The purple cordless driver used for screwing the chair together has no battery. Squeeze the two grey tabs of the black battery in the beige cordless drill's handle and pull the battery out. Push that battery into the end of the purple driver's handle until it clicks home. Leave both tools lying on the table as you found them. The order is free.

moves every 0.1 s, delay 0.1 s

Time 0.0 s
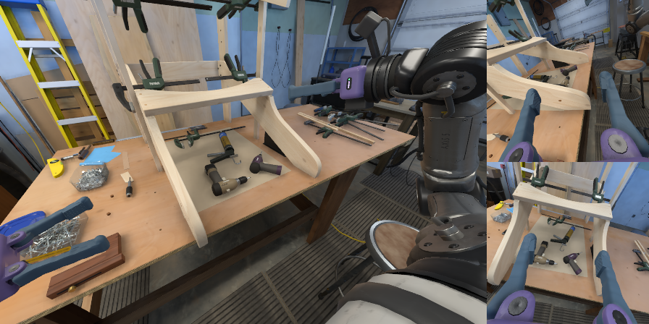C535 R537521353447529580584504554100e614570314 L434564296568507573573504432100e368577183

hold
R500503500 L500503500
R500510500e500510500 L500510500e500509500
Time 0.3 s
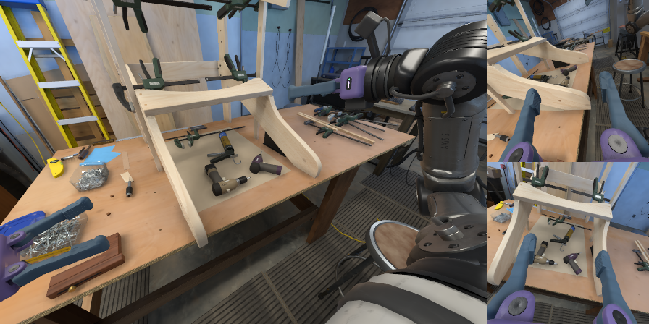C535 R537522353447529580584504554100e614570314 L434564296568507573573504432100e368577183

R500518500e501517500 L500518500e500518500
R500523500e500523500 L500522500e500523500
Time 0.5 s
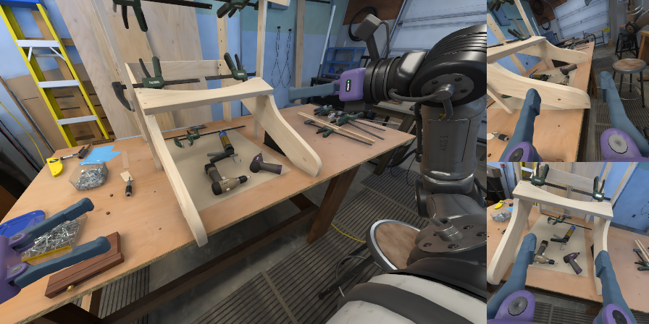C535 R537522352447529580584504554100e614569314 L434565296568507573573504432100e368576183

R500523500e499524500 L500523500e501523500
R500521500e500521500 L500521500e500521500
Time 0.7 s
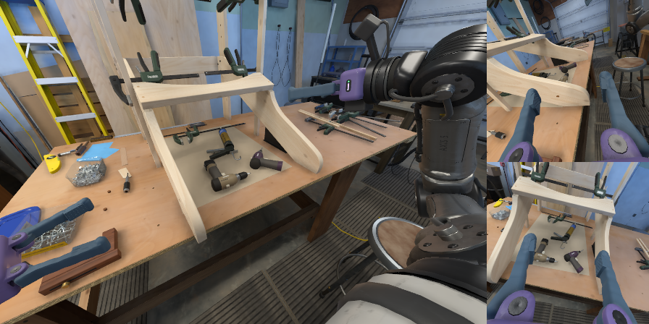C535 R537522352447529580584504554100e614571314 L434565296568507573573504432100e368577182

R500515500e502513500 L500515500e499516501
L500506500e499508501
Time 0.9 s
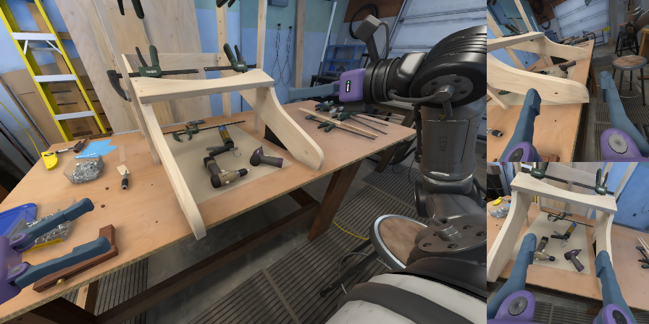C535 R537522352447529580584504554100e614570314 L434565296568507573573504432100e368577183

hold
R500500500
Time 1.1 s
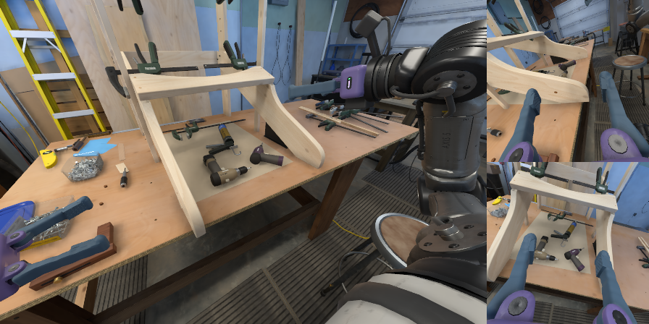C535 R537521352447529580584504554100e614569314 L434564296568507573573504432100e368577183

hold
hold
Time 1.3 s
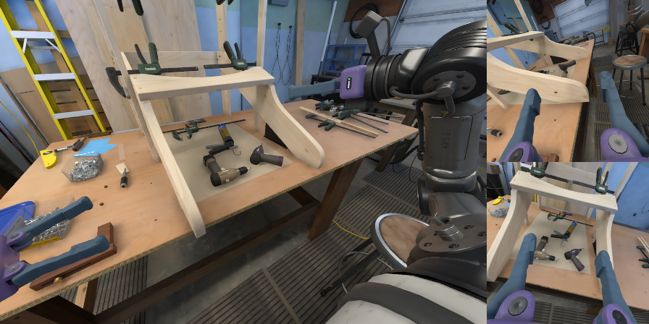C535 R537521353447529580584504554100e614569314 L434564296568507573573504432100e368577183

R489508511497500498480 L509502512500499506460
R478516521494500496500 L518503522500498512460
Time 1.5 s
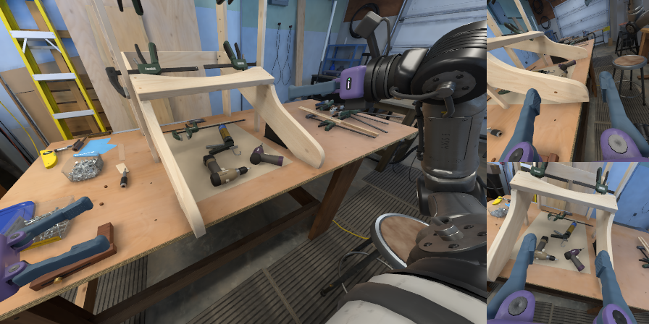C535 R536522353447529580584504554100e614570314 L435565297567508574573505432100e368577183

R479516522494501496500 L517501522500498512460
R484512515496500497500e514463493 L513501516500499509460e496495528
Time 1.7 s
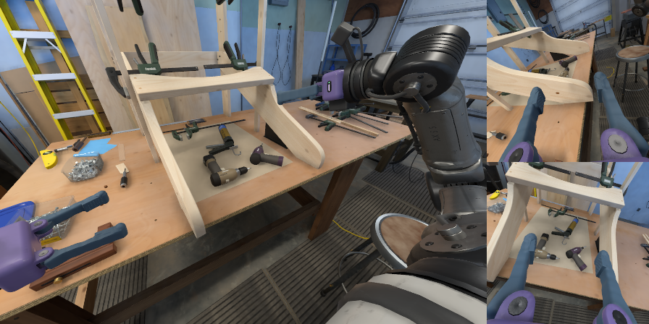C535 R531526358449536578584504554092e617563313 L439565302565514575574512433073e365574190

R487510512496500498500e508471497 L512501514501499508460e499499526
R487511514496500498500e494493510 L512501514501498508460
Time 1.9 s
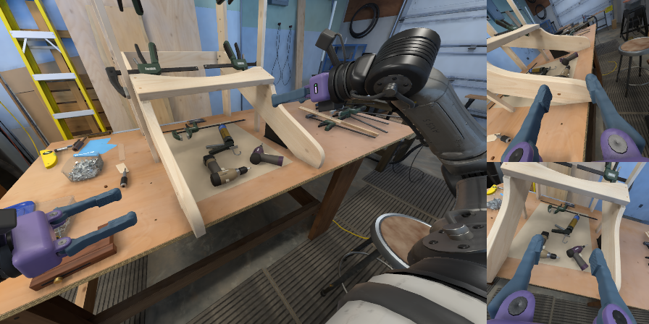C535 R528528361450539577585503553080e620554312 L442565306564518575573517434060e364573197

R484513517495500498500e475514526 L514502518500498510460
R476520523493500496500e460523536 L520503526500498514460e518526548
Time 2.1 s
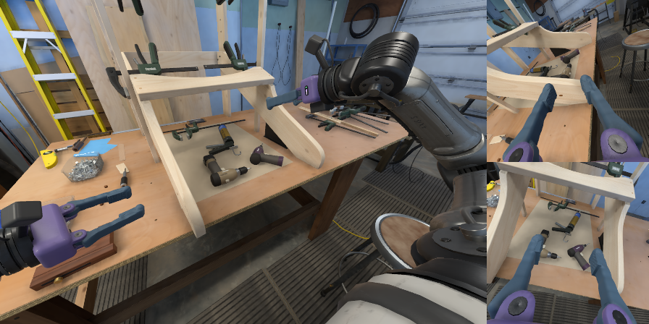C535 R524532366451544575585504553080e615555318 L446566310560523576572524435020e366575207

R468526528492501494500e453521537 L525503533500497517480e530535562
R465530528491501494500e456513531 L527503536501496519500e536527565
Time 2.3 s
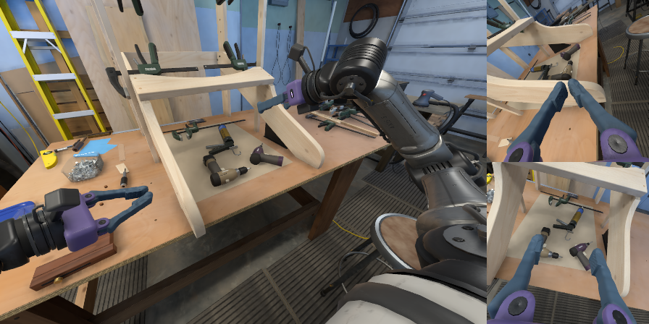C535 R517537372453551573585504552080e605560326 L451566318556531577570533437000e372583220

R466531526491501494500e461508524 L527503536501496520500e540519562
R468532525491501494500 L526506536501496520500e546517556
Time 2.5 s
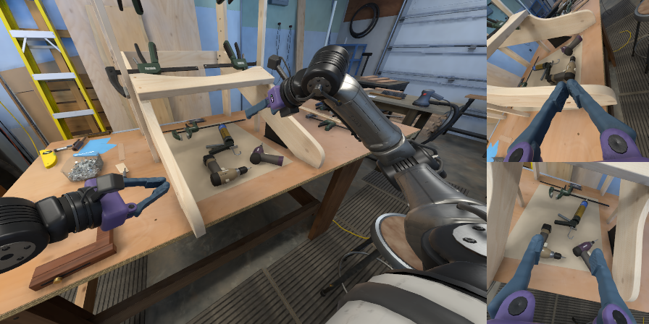C535 R509544378457558569586504551080e596561332 L457567326548538579566544439000e381587234

R467533525491500494500 L524509537501496521500e550515550
R467535524491500494500 L521513538500497521500e552512542
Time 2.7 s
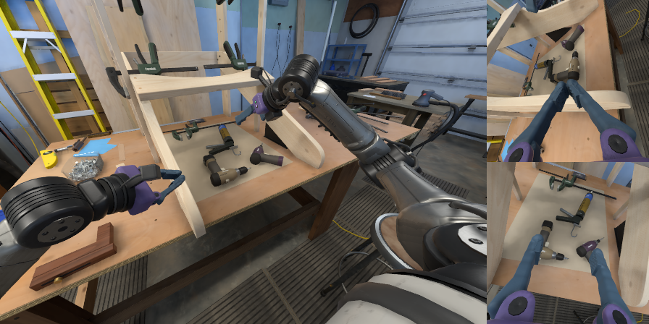C535 R504550382459563565586503551080e591562334 L461568332542542580561552441000e386589240

R467536522491501494500 L520515538500497521500e552509535
R468536520492501494500 L518517538501496521500e542500530
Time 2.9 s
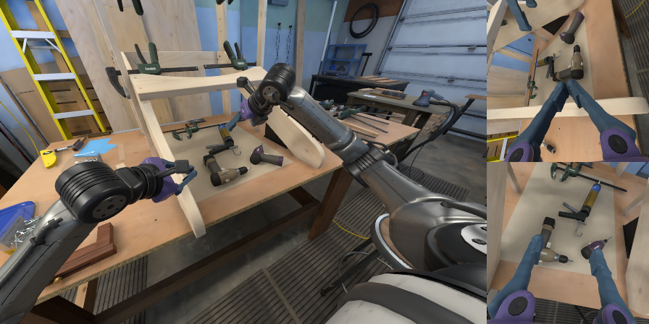C535 R496558387462570561586502551080e583564337 L466571341533548581554561442000e397592250

R469537519492501495500 L516518538501496521500
R469538518491501495500 L513519537501497521500
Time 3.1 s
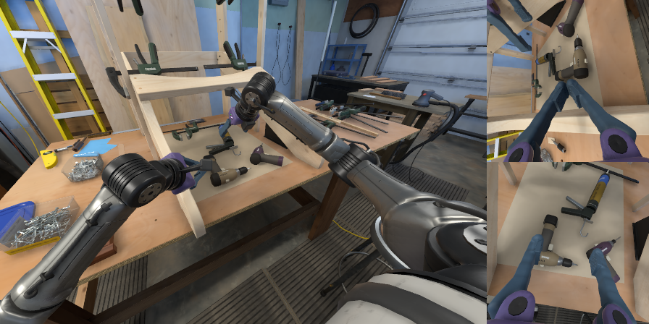C535 R489566392466576556587501550080e574565339 L470575349522552582545569444000e407592257

R469539517491501495500 L510519535501497521500
R469539515492501495500 L508519532501497520500
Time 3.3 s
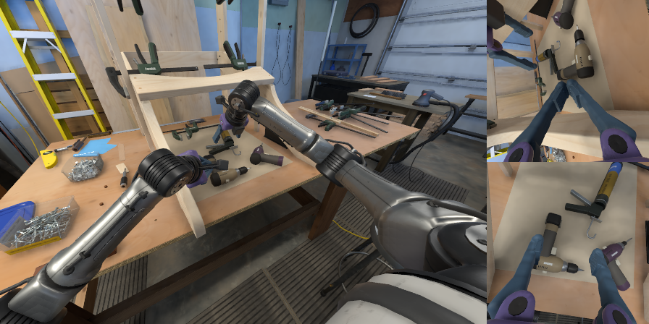C535 R480576396471582549587501549080e562567341 L473580359509555583532578446000e415586265

R472537513493501496500 L505518528501498517500
R475534511494501496500 L503516524501498515500
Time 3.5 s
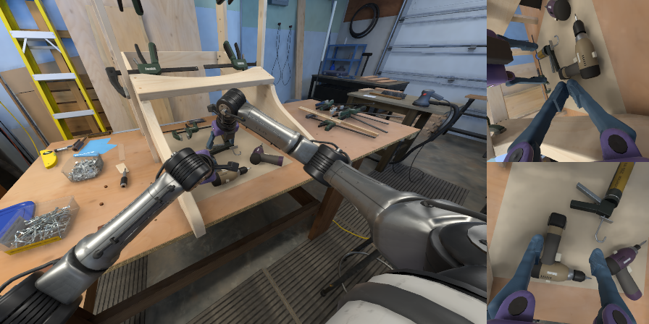C535 R474582398474585546587501549080e557567341 L474583364502555584525581446000e418584267

R478530510494501496500 L501515521500498514500e515487511
R482526509495501497500 L500514518500499512500e513488510
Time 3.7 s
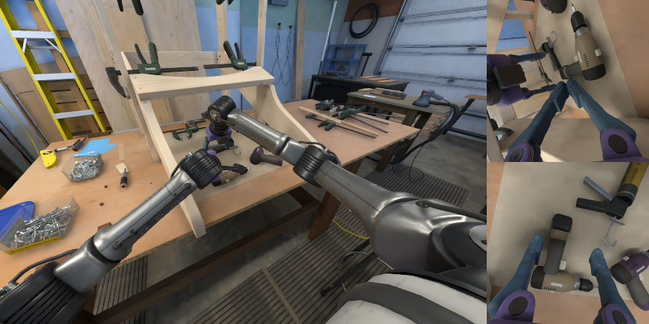C535 R468591401478589540588500548080e546567340 L475587370492554584515584447000e424580271

R486521507496501498500 L499510514500499509500
R493511504 L500506507
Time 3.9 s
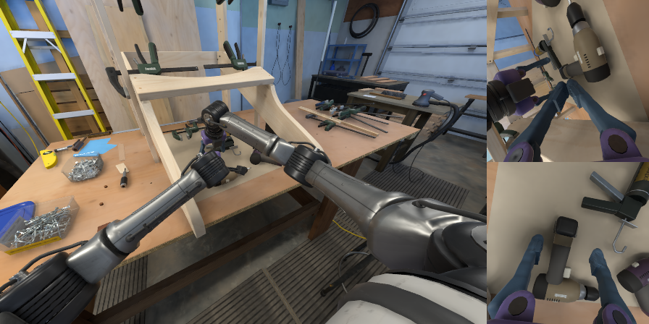C535 R465595402480590538588499548080e543566340 L475589373488554584510584447000e425579272

L500502502500500501500
hold
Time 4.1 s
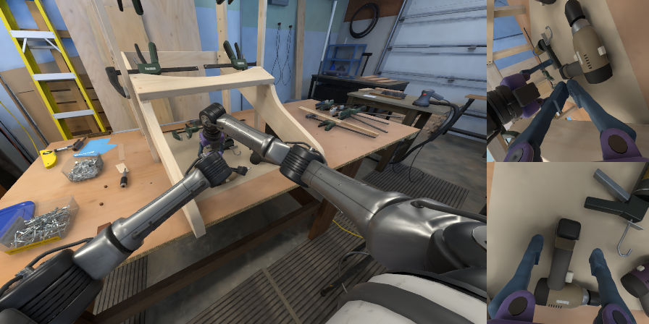C535 R464596403480591537588500548080e540566340 L475590374487553584508585447000e427578273

hold
hold
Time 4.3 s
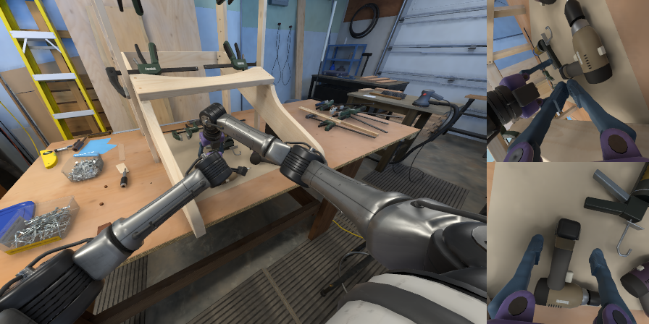C535 R464596403480591537588500548080e540566340 L475590374487553584508585447000e427578273

R497513505 L498509506
R493526510 L497518511
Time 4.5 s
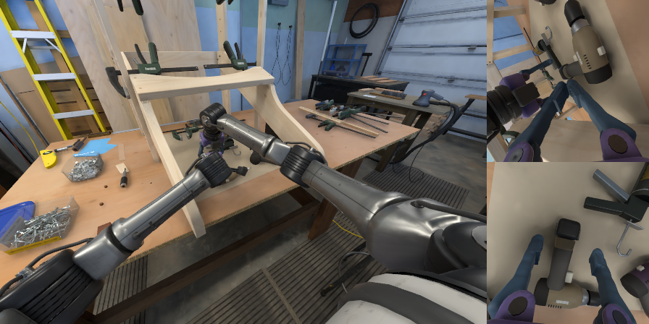C535 R463598404480591537588500548080e539567340 L474591375487553584508585447000e427579273

R492530511500499500500 L497521511
R493525510 L498518507
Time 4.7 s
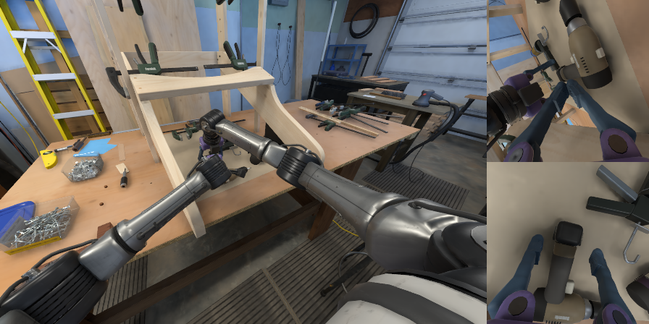C535 R462605406480591537588500548080e536568338 L474596378487553583508585447000e429580272

R495520508 L499514503
R495517506 L500510501
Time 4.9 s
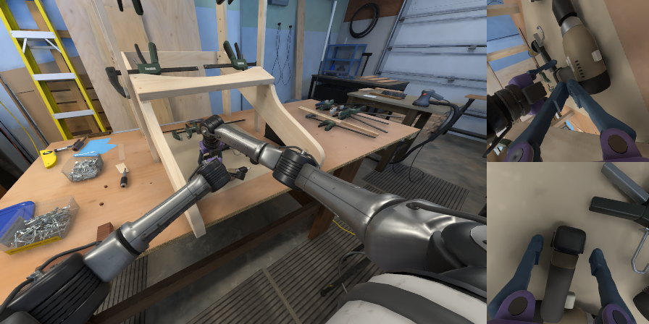C535 R460610408480591537588500548080e533568337 L474599379487553584508585447000e430581272

R497510504 L500506501
R499503501
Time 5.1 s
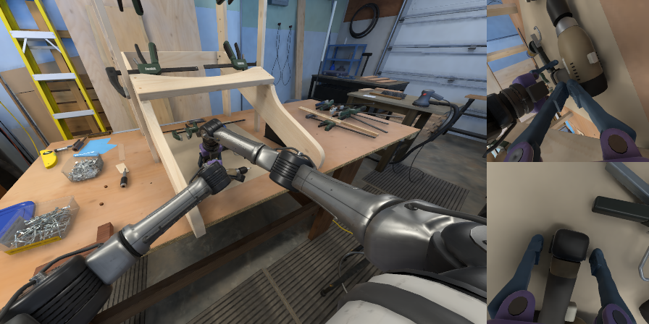C535 R460613409480591537587500548080e532568337 L474600379487553584508585448000e430581272

hold
hold
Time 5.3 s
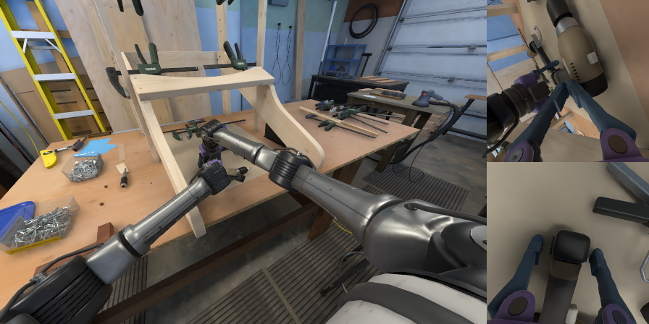C535 R460613409480591537587500548080e532568337 L474600379487553584508585448000e430581272

R500500500500500500460 L500503500
R500500500500500500460 L500504500e498498500
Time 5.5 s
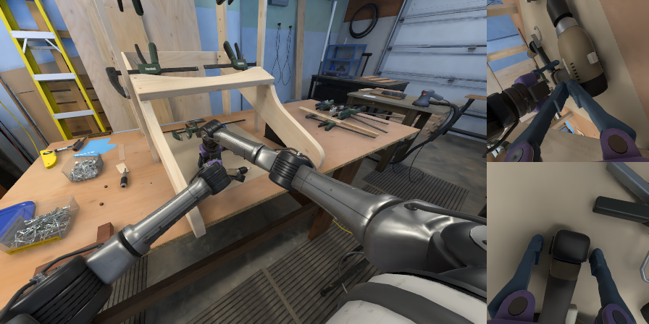C535 R460613409480590537587500548080e532569337 L474600379487553584508585448000e430581272

R500500500500500500460 L500505500
R500501501500500500460 L500506500
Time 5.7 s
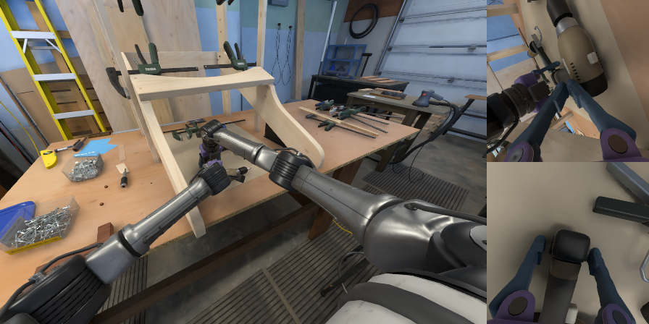C535 R460613409480590537587500548053e532569337 L474601379487553584508585448000e429581272

R500501501500500500490
R500501501500500500490
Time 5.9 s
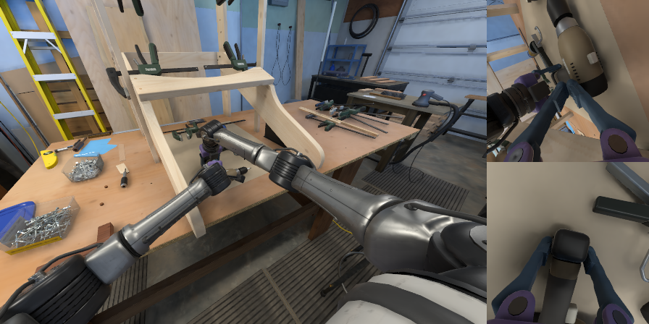C535 R460613410480590538588500548052e532569337 L474601379487552584508585448000e429581272

R500501501500500500490
hold
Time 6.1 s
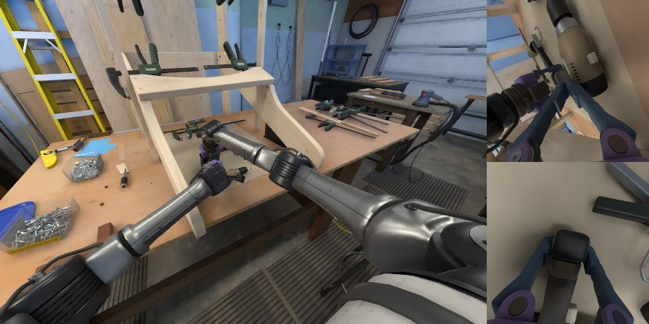C535 R460613409480590538588500548052e532569337 L474601379487552584508585448000e429581272

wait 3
L500507500
L500510500
L500512500499500500500
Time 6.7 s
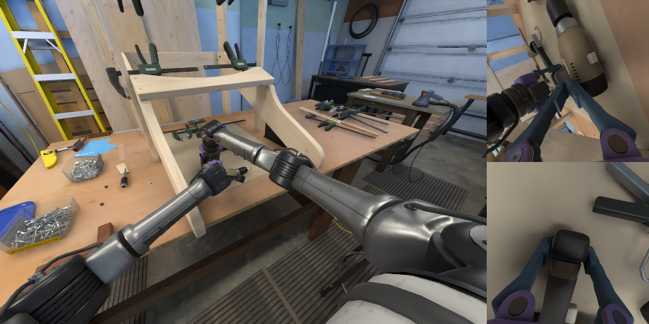C535 R460613410480590538588499548052e532569337 L474601379487552584508585448000e429581272

R499501502 L500514500
R498501503 L500516500
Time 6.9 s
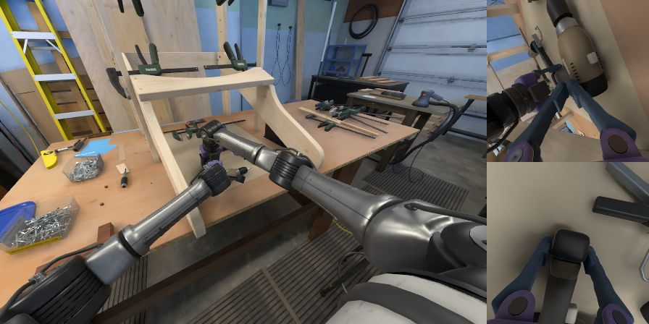C535 R460613410480590538588499548052e532569337 L474601379487552585508586449000e429581272

R497501505
R497501507
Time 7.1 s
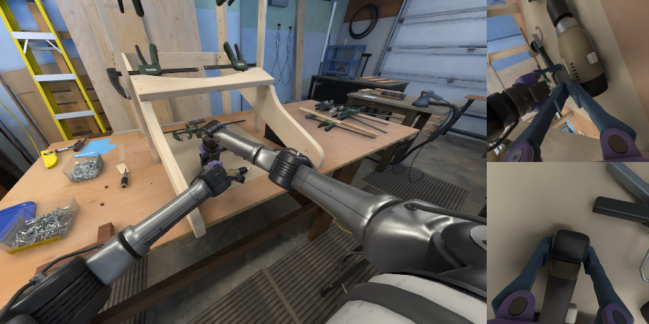C535 R459613410480590537587499548052e531568337 L473601380487551585508586450000e429582272

R496501508
R496501506
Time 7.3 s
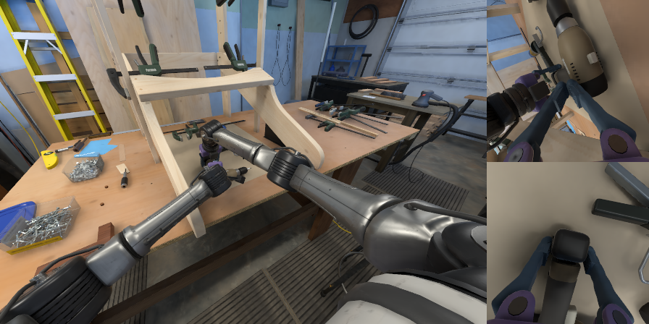C535 R459613411480590538587499548052e530568337 L474601379487551585508586450000e429582272

R497501507
R497501507
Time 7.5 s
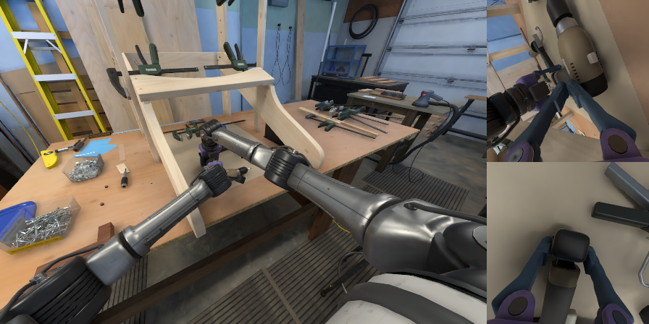C535 R458613412480590538588499548052e528566337 L474601379487551585508586449000e429582272

R497501506
R498501506
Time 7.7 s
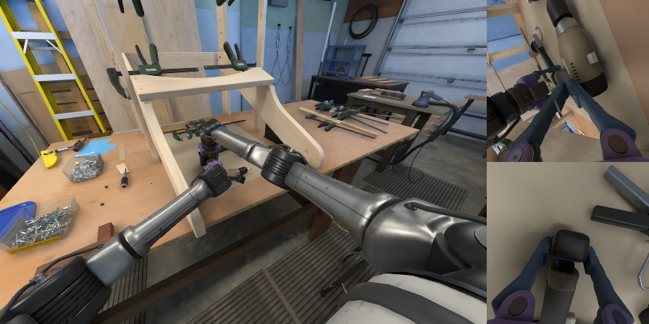C535 R458613414480590538588500548052e525564336 L474601379487551585508586449000e430582272

R497501506
R498501505
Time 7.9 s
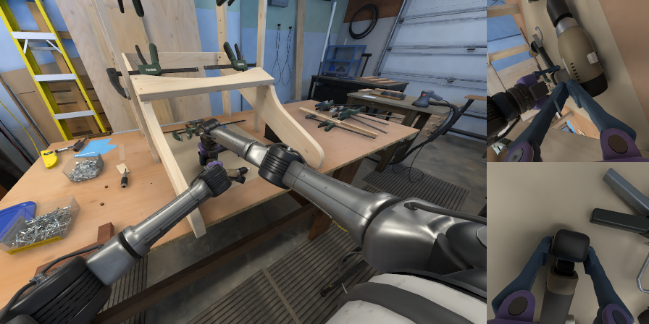C535 R457612414480590538587500548052e524564336 L474601379487551585508586449000e429582272

R498501504
R498501504
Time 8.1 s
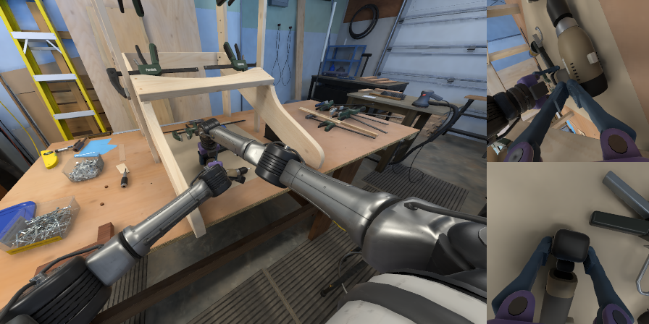C535 R457612415480590538587500548052e522562335 L474601379487551585508586449000e430582272

hold
hold
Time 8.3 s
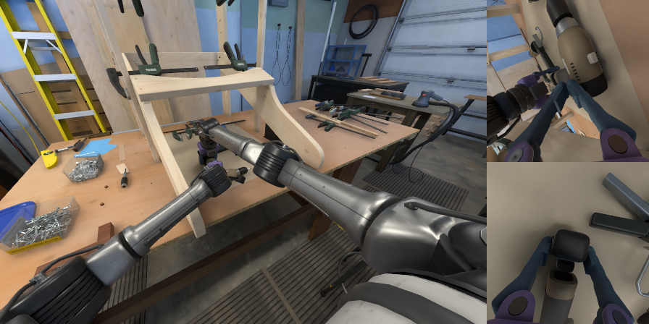C535 R456612416480590538588499548052e520561335 L474601379487551585508586449000e430582272

hold
hold
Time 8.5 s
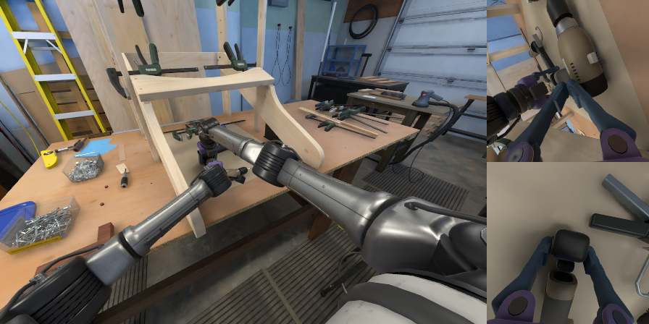C535 R456612416480590538588499548052e520561335 L474601379487551585508586449000e429582272

R500502502
R500503503
R500503503
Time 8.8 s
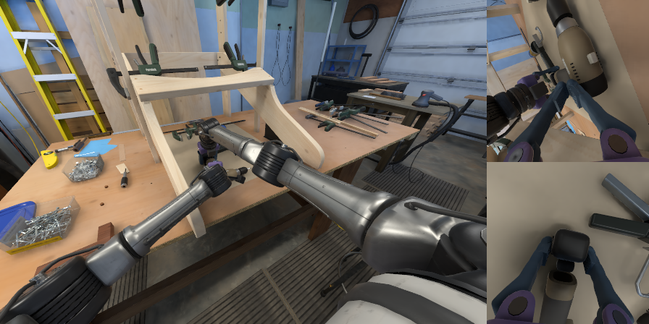C535 R456612416480590538587499548052e520561335 L474601379487551585508586449000e429582272

hold
hold
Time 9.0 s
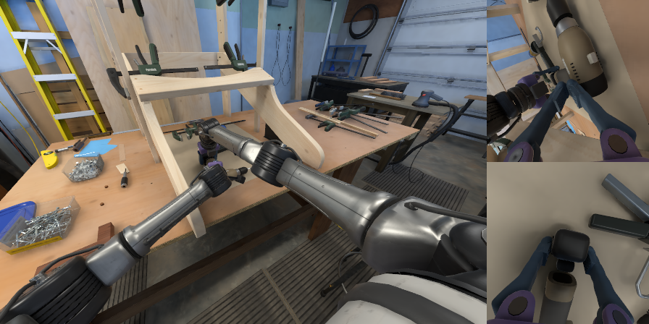C535 R456613416480590538587500548052e519561335 L474601379487551585508586449000e429582272

R500490502 L499505500
R500477502 L499493498
